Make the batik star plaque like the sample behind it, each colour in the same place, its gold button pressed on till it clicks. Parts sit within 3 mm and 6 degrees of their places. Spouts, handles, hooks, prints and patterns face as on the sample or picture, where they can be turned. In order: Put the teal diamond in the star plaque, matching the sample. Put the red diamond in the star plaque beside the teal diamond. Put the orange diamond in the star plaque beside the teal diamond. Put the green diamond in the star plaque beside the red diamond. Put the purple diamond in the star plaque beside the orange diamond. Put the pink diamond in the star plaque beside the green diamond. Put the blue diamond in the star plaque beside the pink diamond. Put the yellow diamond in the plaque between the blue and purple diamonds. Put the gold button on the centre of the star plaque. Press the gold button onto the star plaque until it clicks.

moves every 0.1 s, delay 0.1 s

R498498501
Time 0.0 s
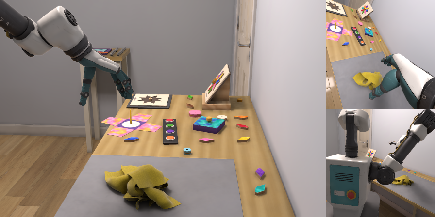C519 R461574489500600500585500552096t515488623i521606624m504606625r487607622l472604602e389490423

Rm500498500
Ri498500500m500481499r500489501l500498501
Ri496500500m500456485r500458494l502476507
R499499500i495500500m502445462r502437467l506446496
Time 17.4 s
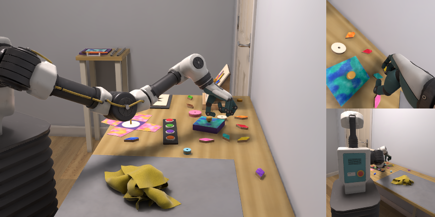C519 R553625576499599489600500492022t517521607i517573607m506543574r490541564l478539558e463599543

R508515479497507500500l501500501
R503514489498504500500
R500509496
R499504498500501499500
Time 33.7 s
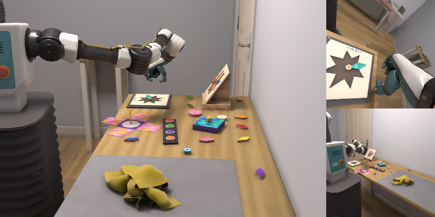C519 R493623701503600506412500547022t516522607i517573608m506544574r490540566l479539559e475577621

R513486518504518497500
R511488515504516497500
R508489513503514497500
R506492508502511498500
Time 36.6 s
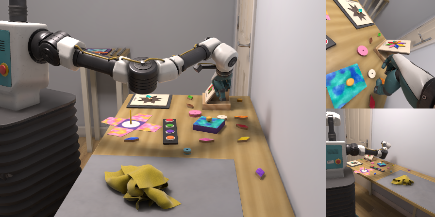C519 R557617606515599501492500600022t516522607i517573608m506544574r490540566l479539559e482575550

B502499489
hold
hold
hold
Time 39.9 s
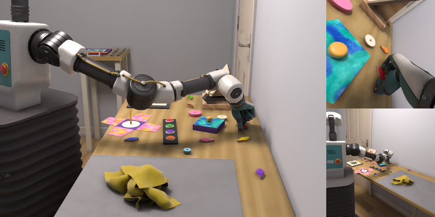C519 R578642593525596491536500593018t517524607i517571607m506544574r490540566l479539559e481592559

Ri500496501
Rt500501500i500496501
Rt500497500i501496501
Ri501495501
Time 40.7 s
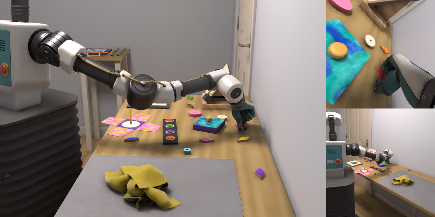C519 R577642593525596491536500593014t517523607i518561607m506544574r490540566l479539559e481592559

Rt500506499i500499499m500500498r500500498l500500499
Rt501508498i501497498m500500497r500500497l500500497
R498499499t500506498i501495498m500500497
R498496500m500500497r500500497l501500497
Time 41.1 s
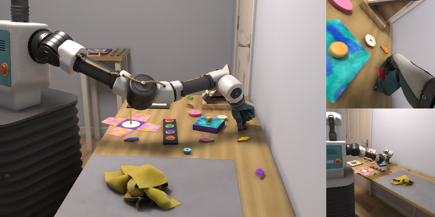C519 R577642593525596491536500593011t518527607i518562607m506544572r490540564l479539557e481592559

R498492500m500500497r500500497
R497485501m500500497l501501498
R497478503500501499500t499501499i501495498m500500497r500500497l500500498
R494473510499503497500t499499499i500496498m500500497l500500498
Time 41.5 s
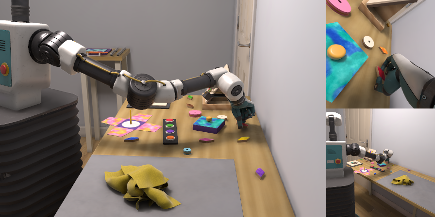C519 R577639594524596490536500593011t518527607i518563608m507544568r490540561l479540555e481591558

R489471522497507493500r500501498l500501498
R485472528496509491500l500501500
R484476527496509491500r499502500
R487480519497508493500
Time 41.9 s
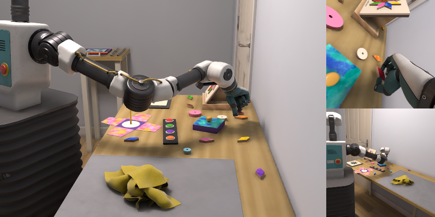C519 R574629602532593484544500590012t517526606i518562607m507544566r490541559l479541553e479590552

R489485513498506495500
R492489507498504497500m500500501
R494492504499502498500
R496494502
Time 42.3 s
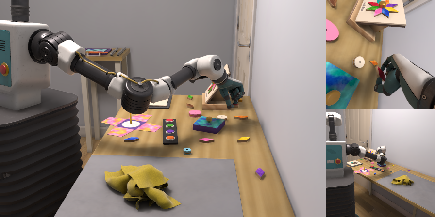C519 R571623606536591478551500586012t517526606i518562607m507544566r490542559l479541554e477592550

R497496500500501499500
hold
hold
R499498500
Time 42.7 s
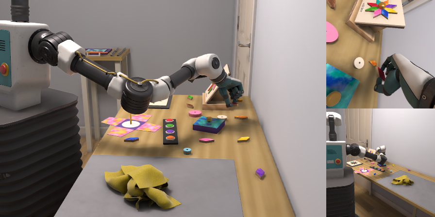C519 R570623606537590478552500585012t517526606i518562607m507544567r490542559l478541554e477592550

hold
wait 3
R499498499
hold
hold
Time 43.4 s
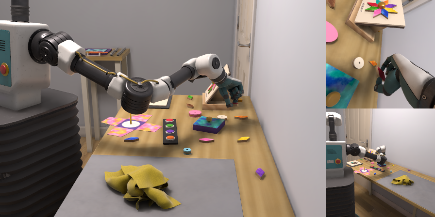C519 R571623606537590478552500585012t517526606i518562607m507544567r490542559l478541554e477592550

hold
B498502503
B491506513
B482512528
B472517543
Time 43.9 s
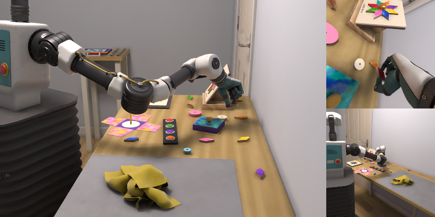C519 R570624609537590478551500586012t517526606i518562607m507544567r490542559l478541554e476592551

B464522554
B457526563
B453529570
B450530575
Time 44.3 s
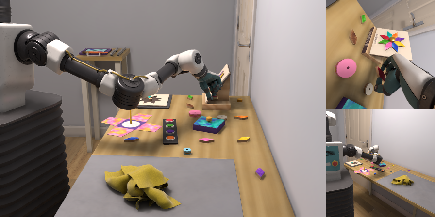C519 R550623633540590484537500593012t517526606i518562607m507544567r490542559l478541554e467591561

B450529575
B452528571
B456526565
B462523557
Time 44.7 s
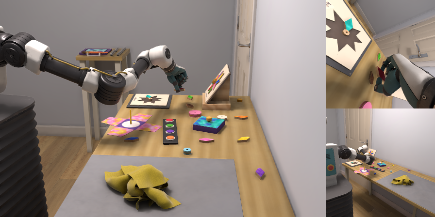C519 R516622661543590493516500599012t517526606i518562607m507544567r490542559l478541554e451592574

B471518544
B480513532
B490507517
hold
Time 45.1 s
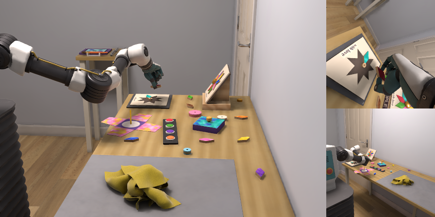C519 R492622674543590499502500600012t517526606i518562607m507544567r490542559l478541554e439592580

hold
hold
hold
hold
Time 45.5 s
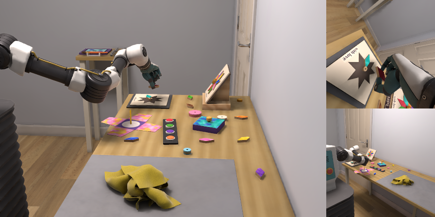C519 R491623676543590499502500600012t517526606i518562607m507544567r490542559l478541554e438592580

hold
hold
hold
R490503503500503499500
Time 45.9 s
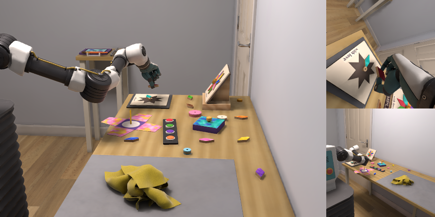C519 R490623676543590499501500600012t517526606i518562607m507544567r490542559l478541554e438592580

R481508507500505499500
R471518512500508498500t499501499i501496498
R469525513500509498500t499501500
R477525509500507499500
